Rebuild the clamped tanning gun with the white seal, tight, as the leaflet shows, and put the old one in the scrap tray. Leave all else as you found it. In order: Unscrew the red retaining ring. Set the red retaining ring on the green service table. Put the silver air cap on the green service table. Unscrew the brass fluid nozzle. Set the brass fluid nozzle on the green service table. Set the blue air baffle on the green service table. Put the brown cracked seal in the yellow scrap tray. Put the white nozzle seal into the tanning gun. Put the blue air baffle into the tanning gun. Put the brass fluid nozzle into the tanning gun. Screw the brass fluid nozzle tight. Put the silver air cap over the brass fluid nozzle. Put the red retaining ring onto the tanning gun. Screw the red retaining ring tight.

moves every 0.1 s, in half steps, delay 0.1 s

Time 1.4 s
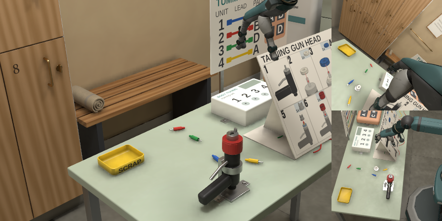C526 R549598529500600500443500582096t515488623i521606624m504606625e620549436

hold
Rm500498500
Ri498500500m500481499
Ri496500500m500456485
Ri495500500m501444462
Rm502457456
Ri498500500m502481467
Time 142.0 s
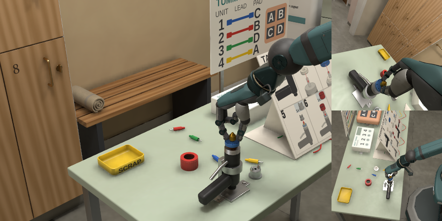C526 R530636493500600500419500558004t509533625i522559625m507544569e622549432

Rt506498500i495502500
Rt507498500i494501500
Rt505502500i496498500
Rt503508499i499492499
Rt501514497i501486497
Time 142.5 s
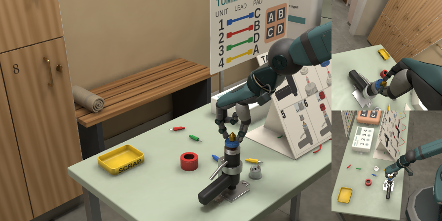C526 R530636493500600500419500558009t515529625i517563625m507544569e622549432

Rt501514497i502486497
Rt498512497i502487496
hold
hold
hold
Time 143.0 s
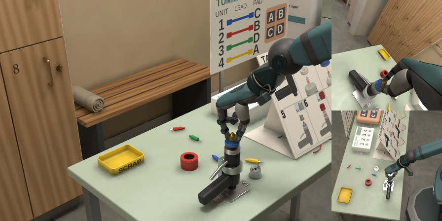C526 R530636493500600500419500558002t515534625i516558626m507544569e622549432

hold
Rt500513496
hold
Ri503488496
hold
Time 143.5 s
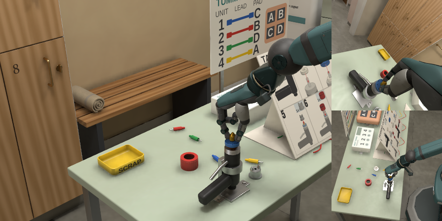C526 R530636493500600500419500558002t513534625i516558625m507544569e622549432

Rt502508497i501493497
Rt502500499i500501499
Rt501495500i499505500
Rt501496500
hold
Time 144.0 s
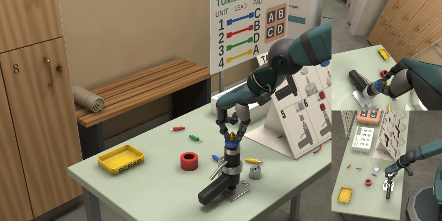C526 R530636493500600500419500558004t514533624i517560625m507544569e622549432

R500500500
Rt501499500
Rt500500501
Rt501500500i499501500m500500503
Ri498501500m500499505
Ri499501500m500499504
R500498500i499500500m500500502
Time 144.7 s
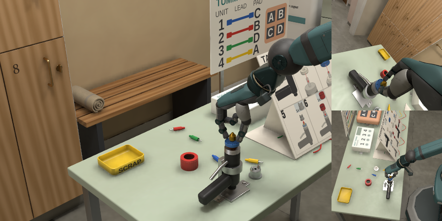C526 R530636493500600500419500558009t515530624i516564626m507543573e622549432

R500496500
R500496500
hold
hold
Rt500504500i500494500
hold
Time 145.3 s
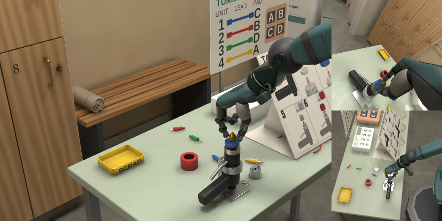C526 R530636493500600500419500558009t515530624i515564626m507544574e622549432

Rt500504500i501494500
Rt500499500i500498499
Rt500504499i501495498
Rt501508498i502491497m500500497
Rt501511497i502489497
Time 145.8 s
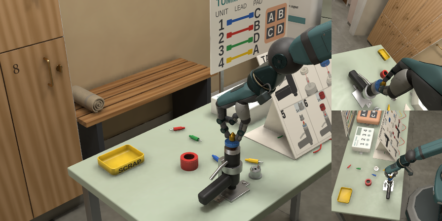C526 R530636493500600500419500558004t515532624i516559625m507544574e622549432

R500496500m500500497
R500494500m500500497
R500494500t501510497m500500497
R500494500m500500497
Rm500500497
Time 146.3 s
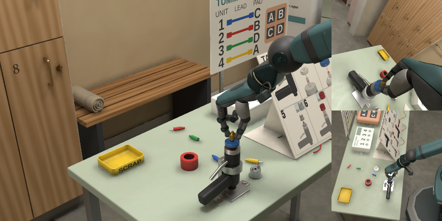C526 R530635493500600500419500558003t515533624i516558626m507544569e622549432

hold
Rm500500497
hold
R500498500m500500497
R488492502500498500500
R471484504500496500500
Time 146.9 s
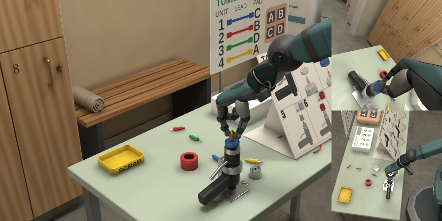C526 R530634493500600500419500558003t515533624i516558626m507544565e623549432

R449484507500494500500
R428488511500492500500
R409494514500492500500
R399502515500492502500
R401522513500492502500
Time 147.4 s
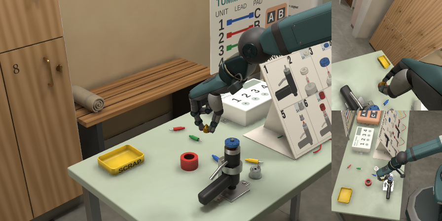C526 R515631495501600500415501553003t515533624i516558626m507544563e612550439

R408544510502492502500
R426568508502494502500
R445586505500496502500
R465598503
R480602501
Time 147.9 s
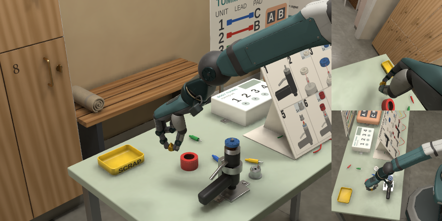C526 R494644498501600500412501548003t515533624i516558626m507544563e592557449

R490598501
R496586499
R500570498
R500552500
R500532500
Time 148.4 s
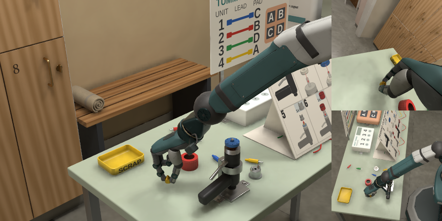C526 R491668499500600499412501548003t515533624i516558626m507544563e581563454

R502518500
R502508500
hold
R500500500
hold
Rt502507498i501492497m500501499
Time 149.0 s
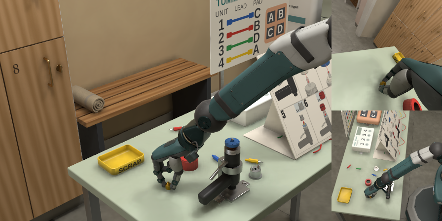C526 R491673499500600500412500548003t515533624i516558626m507544563e579565456

Rt500502499i500497499m500501500
Rt500499500i500501500m500499500
Rt500497500i500503500m500499501
Rt500496500i500506500
Rt499491500i499512500m500501504
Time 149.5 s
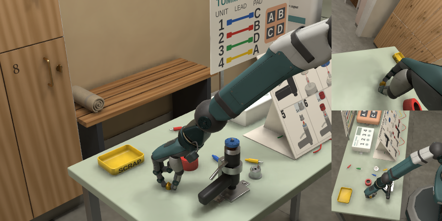C526 R491673499500600500412500548005t516531624i516559626m507544563e579565456

Rt499494500i499509500m500500504
Rt500497500m499499508
Rm499499507
Ri500499500
hold
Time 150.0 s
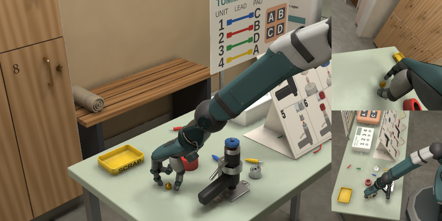C526 R491673499500600500412500548017t515525624i515570626m506543572e579565456

Rm500501502
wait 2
R500484500
R500468500
R500458500
R500460500
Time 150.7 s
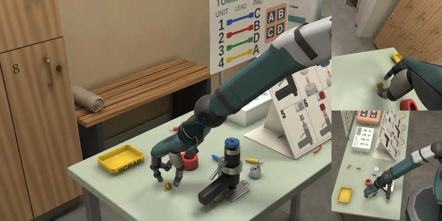C526 R491669499500600500412500548016t515525624i515569626m506544574e580564455

R500474500
hold
hold
hold
Rt500499500i500502500
Rt500491502i499511502
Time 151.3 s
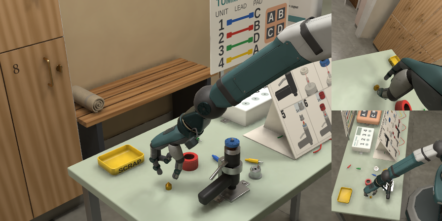C526 R491664499500600500412500548016t515525624i515569626m506544574e582562454

Rt499478502i499524501
Rt500469499i500531498
Rt500471497i500526496
Ri501515497
hold
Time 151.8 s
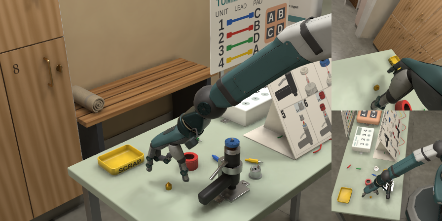C526 R491664499500600500412500548066t515492624i515603624m506544574e582562454

hold
hold
R502480500t500512501i499484501
R502456500i499483500
R500432500t500513500i500485496
R500416500t500510496i501487484
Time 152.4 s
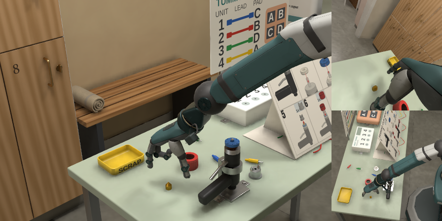C526 R491660499500600500412500548057t515496624i515592625m506544574e584561453

R500404500t500512490i501489484
R500396500t501513484i500497493
R500394500i500498496
R504398499t500504492
R529416496t499500500i500498499
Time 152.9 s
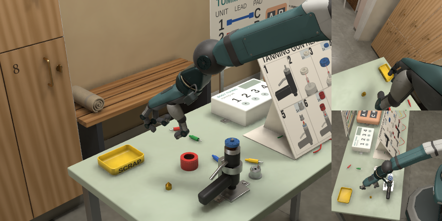C526 R491635499500600500412500548032t516515610i515580611m506544574e592556448

R557440494500504500500t500503500i501497498m500500498
R584466489500506500500t500501500i500500499m500499500
R599486487500508500500t500503499i500498499m500500498
R605500488500508498500t500500498i500501500m500500501
R605512488500510498500
